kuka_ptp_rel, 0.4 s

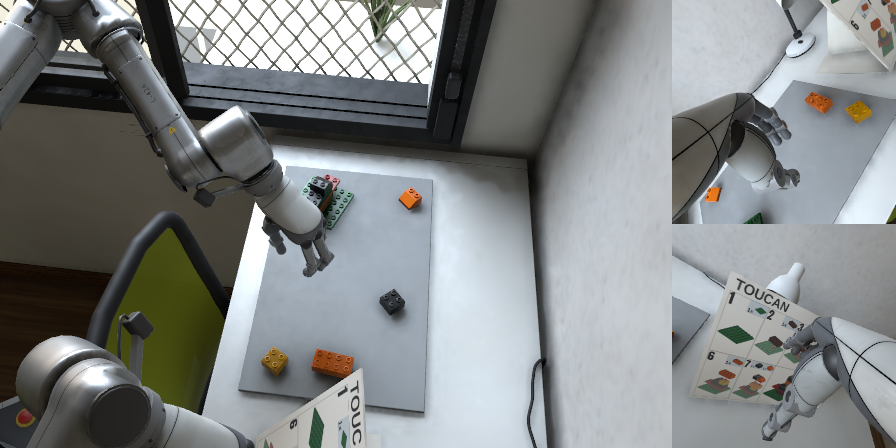R joints 98 27 -62 88 -116 95 -103, 601 99 1030, 0 0 -100, 100 0 0, 104, tips 9 -10 133, 25 112 135, 7 113 135, -11 113 131. L joints 36 106 -51 126 73 -35 34, 537 467 895, 0 0 -100, -97 24 0, 44, tips 14 -20 134, 25 -80 135, 7 -81 136, -11 -44 71. Torso joints 607. Base. Camera 773 -36 1764, -18 55 -81, 94 33 1

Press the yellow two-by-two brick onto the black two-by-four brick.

R: PTP_REL {A1 0.05, A2 -0.03, A3 0.01, A4 -0.02, A5 0.02, A6 0.04, A7 0.01}
L: PTP_REL {A1 5.31, A2 -12.01, A3 -2.47, A4 5.97, A5 -14.96, A6 -11.89, A7 14.14}
L: GRIP(44.1)
